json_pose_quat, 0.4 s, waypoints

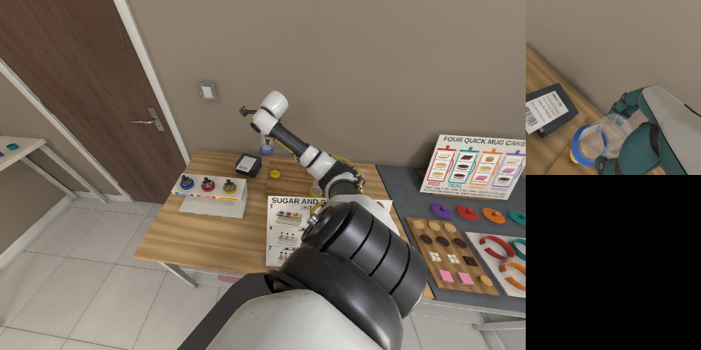R 462 -572 300, 0 0 -100, 69 -72 1, 51, tips 14 14 124, 24 79 125, 6 80 125, -10 43 56, -22 42 51. Base. Head -49 47. Camera 43 -67 757, 45 -51 -73, -75 -66 0
{"arm": {"position": [0.462, -0.572, 0.300], "rotation": [0.003, 0.928, 0.373, 0.001], "gripper": 0.051, "thumb": [0.014, 0.014, 0.124], "index": [0.024, 0.079, 0.125], "middle": [0.006, 0.080, 0.125], "ring": [-0.010, 0.043, 0.056], "little": [-0.022, 0.042, 0.051]}, "base": [0.000, 0.000, 0.000], "head": [-0.854, 0.818]}

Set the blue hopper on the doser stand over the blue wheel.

{"arm": {"position": [0.537, -0.449, 0.350], "rotation": [0.002, 0.826, 0.563, 0.001], "gripper": 0.036, "thumb": [0.015, 0.031, 0.121], "index": [0.023, 0.070, 0.124], "middle": [0.006, 0.071, 0.123], "ring": [-0.011, 0.042, 0.056], "little": [-0.021, 0.041, 0.051]}}
